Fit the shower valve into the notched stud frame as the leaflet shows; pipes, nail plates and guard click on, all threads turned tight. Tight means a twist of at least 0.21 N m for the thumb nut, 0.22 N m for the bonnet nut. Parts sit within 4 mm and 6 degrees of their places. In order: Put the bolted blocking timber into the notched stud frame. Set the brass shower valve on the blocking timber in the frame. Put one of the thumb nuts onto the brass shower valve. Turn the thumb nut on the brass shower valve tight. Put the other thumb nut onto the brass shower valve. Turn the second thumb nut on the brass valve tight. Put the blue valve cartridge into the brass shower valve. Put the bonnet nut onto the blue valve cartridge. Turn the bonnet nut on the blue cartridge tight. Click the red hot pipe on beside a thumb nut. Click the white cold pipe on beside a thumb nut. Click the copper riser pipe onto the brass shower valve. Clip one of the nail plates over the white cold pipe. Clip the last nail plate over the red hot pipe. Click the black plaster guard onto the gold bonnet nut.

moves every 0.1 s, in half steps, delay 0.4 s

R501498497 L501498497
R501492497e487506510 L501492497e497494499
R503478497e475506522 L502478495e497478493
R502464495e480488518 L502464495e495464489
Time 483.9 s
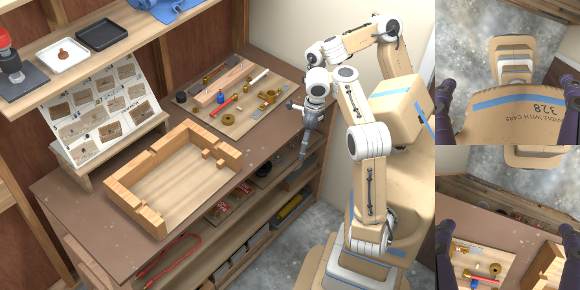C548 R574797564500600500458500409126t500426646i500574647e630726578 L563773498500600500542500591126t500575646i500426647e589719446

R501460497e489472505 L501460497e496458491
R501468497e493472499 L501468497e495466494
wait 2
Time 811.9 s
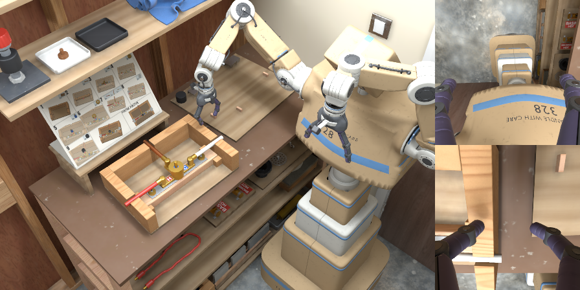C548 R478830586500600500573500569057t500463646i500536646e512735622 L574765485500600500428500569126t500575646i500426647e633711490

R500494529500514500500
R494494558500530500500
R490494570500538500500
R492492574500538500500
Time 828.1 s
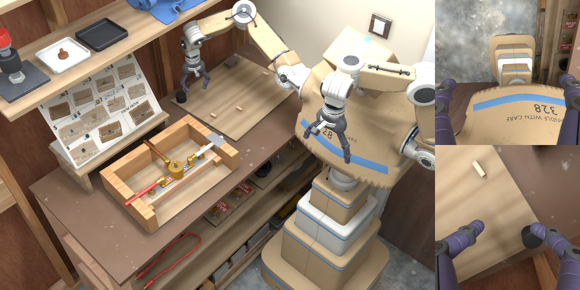C548 R466829637500600500401500483058t500462646i500537646e521744638 L574765484500600500428500569126t500575646i500426647e633711490

R576498580503532501500
R578502574504534500500
R574506571508534498500
R562512573512534497500
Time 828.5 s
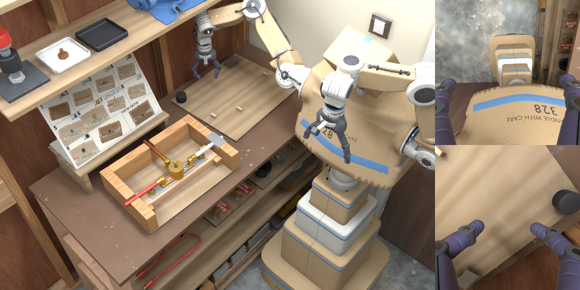C548 R479829656500600500400500502058t500462646i500537646e532743644 L573765484500600500428500569126t500575646i500426647e633710490

R540518583517532494500
R519522590522530490500
R510526594525528488500
R509530591526526486500
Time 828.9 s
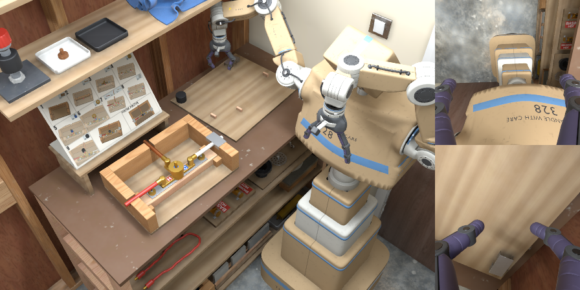C548 R494831673501600503404500526058t500462646i500537646e542744648 L574765484500600500428500569126t500575646i500426647e633711490

R508530584528524485500
R506530576526520486500
R503532560523516487500
R502530543517512490500
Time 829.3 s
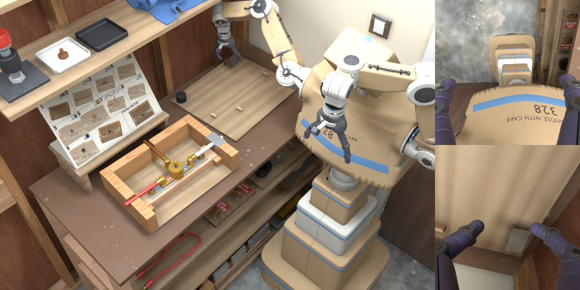C548 R498836692509598517412500547058t500462646i500537646e531751648 L573765484500600500428500569126t500575646i500426647e633711490

R501518522510506493500
R501504506
hold
hold
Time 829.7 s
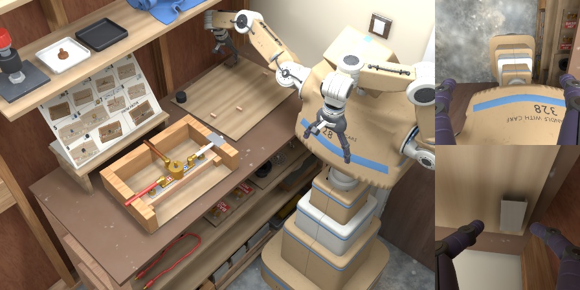C548 R499844708523593530420501559058t500462646i500537646e517765645 L573765484500600500428500569126t500575646i500426647e633710490

hold
hold
R503498497
R505498496
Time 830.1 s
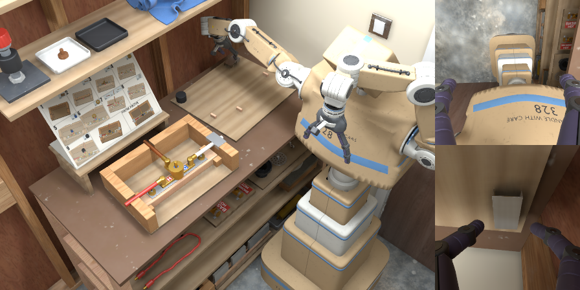C548 R499845710525591532420500561058t500462646i500537646e516767644 L574765484500600500428500569126t500575646i500426647e633710490

R505498496
hold
hold
R503518497
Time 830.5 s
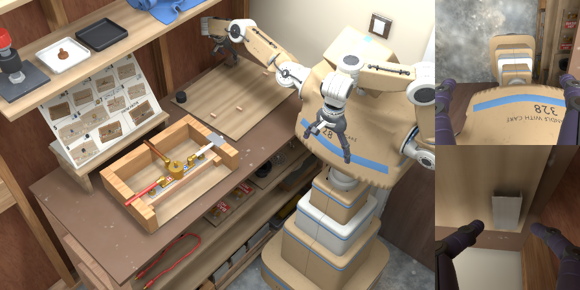C548 R499845710525591532420500560058t500462646i500537646e516767644 L573765484500600500428500569126t500575646i500426647e633710490

R505538496
R505544496
R504536498
R503524497
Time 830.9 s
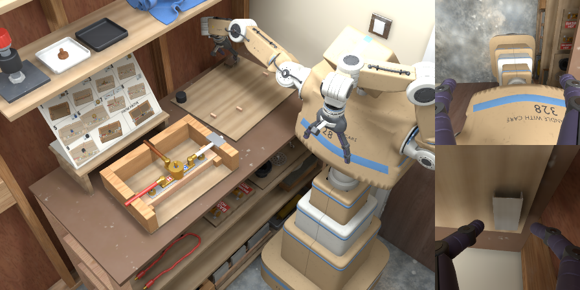C548 R499847709525591532420500561058t500462646i500537646e516768644 L573765484500600500428500569126t500575646i500426647e633710490

R503512497
R504502498
R504498498
hold
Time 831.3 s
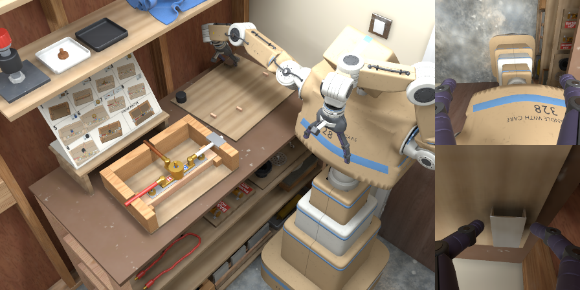C548 R499856709525591532420501560058t500462646i500537646e515772644 L573765484500600500428500569126t500575646i500426647e633710490

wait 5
Rt500505500i500495500
hold
Rt500505500
Rt500505500i500495500
Rt500505500i500495500
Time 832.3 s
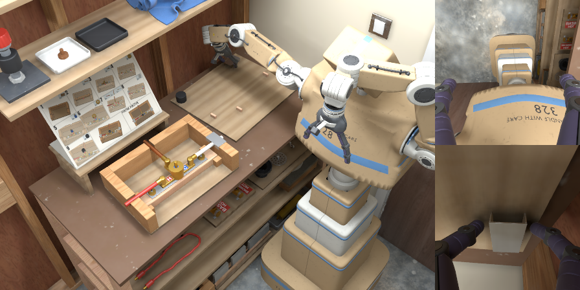C548 R499856709525591532420500560058t500462646i500536646e515773645 L573765484500600500428500569126t500575646i500426647e633710490

Rt500506500
Rt500506500i500495500
Rt500501500i500499500
Rt500513496i500480495
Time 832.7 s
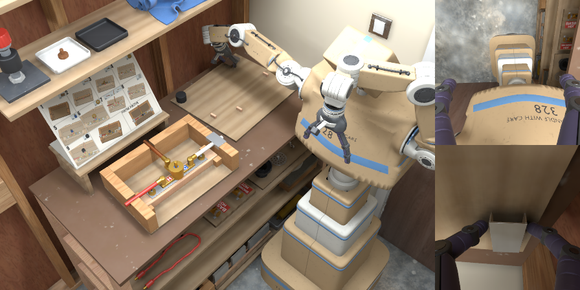C548 R499856709525591532420500560045t500469646i500531646e515773645 L573765484500600500428500569126t500575646i500426647e633710490

Rt500525489i500463484
Rt500534484i500452474
R505494498
Rt500533484i500452473
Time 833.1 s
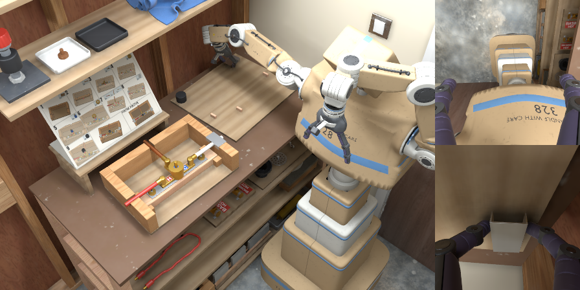C548 R499856709525591532420500560039t500473646i500528647e515773645 L573765484500600500428500569126t500575646i500426647e633710490

hold
R504496498t500533485
hold
hold
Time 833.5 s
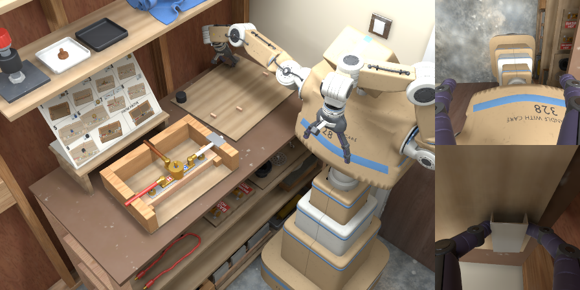C548 R499856709525591532420500560036t500475645i500527646e516772645 L573765484500600500428500569126t500575646i500426647e633710490

R503470488501496502500
R500444476499492503500
R497440460488486508500
R495454445477482513500
R490468434474478516500
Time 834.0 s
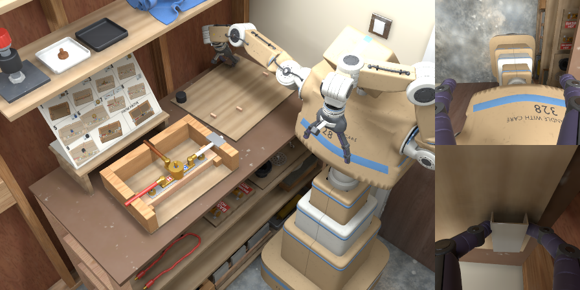C548 R499855708524591532420500560036t500475645i500527646e517770645 L573765484500600500428500569126t500575646i500426647e633711490

R489478428474476514500
R486480421473474512500
R485480414472472511500e534472502
R482480407476468509500
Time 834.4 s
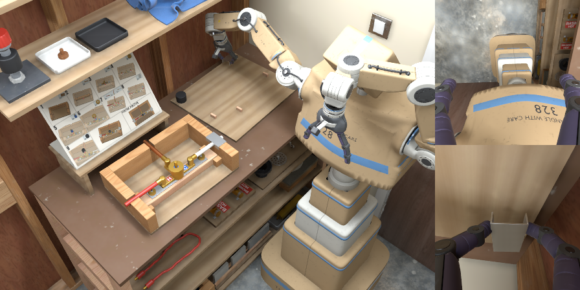C548 R497845698513596524413500549036t500475645i500527646e528757649 L574765484500600500428500569126t500575646i500426647e633710490

R480478399480466505500
R478476394484464503500
R479474395489464501500
R480472393494464501500
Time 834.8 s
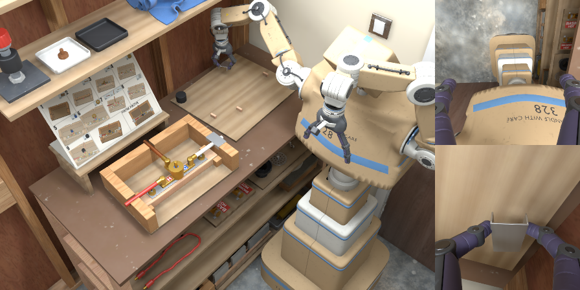C548 R493841680502600509405500530036t500475645i500527646e537750650 L573765484500600500428500569126t500575646i500426647e633711490

R478472389496464500500
R478472389496464500500
R477474392496464500500
R478474394497464499500
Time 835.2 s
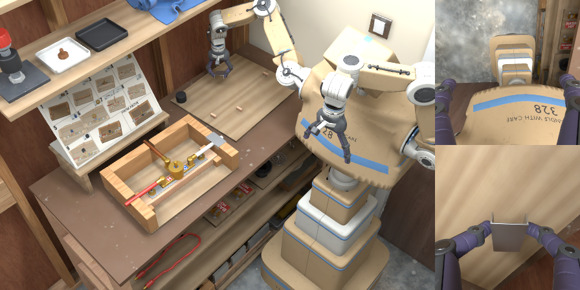C548 R488836658500600502400500504036t500475645i500527646e539746648 L573765484500600500428500569126t500575646i500426647e633711490

R478472394497464499500e457488473
R479472395497466499500e456474461
R479472395498466501500e454474457
R480472393498464501500e449484455
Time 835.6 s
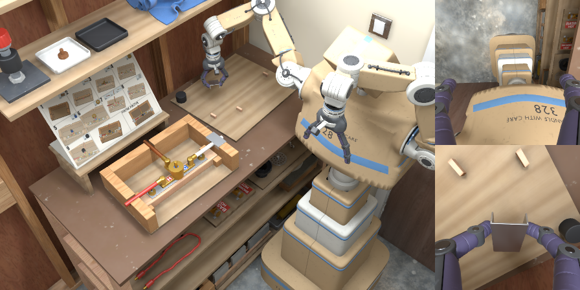C548 R482831635499600501403500477036t500475645i500527646e533743645 L573765484500600500428500569126t500575646i500426647e633711490

R479472395497464499500
R479472402497466499500
R481474410498470501500
R486478425498474501500
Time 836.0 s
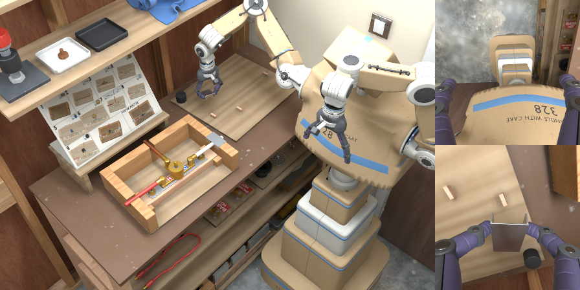C548 R477825612500600501412500453036t500475645i500527646e524738636 L573765484500600500428500569126t500575646i500426647e633710490

R488482440498480501500
R494488468498490501500
R499494489498496501500
hold
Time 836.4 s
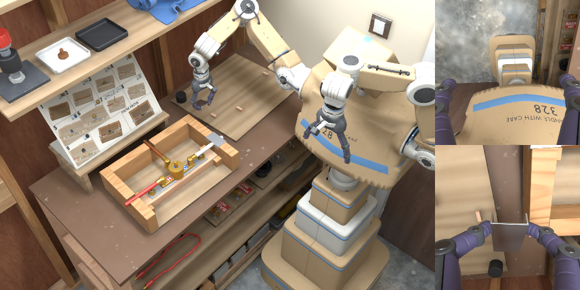C548 R473821593500600501425501434036t500475645i500527646e515735625 L573765484500600500428500569126t500575646i500426647e633710490

hold
hold
hold
hold
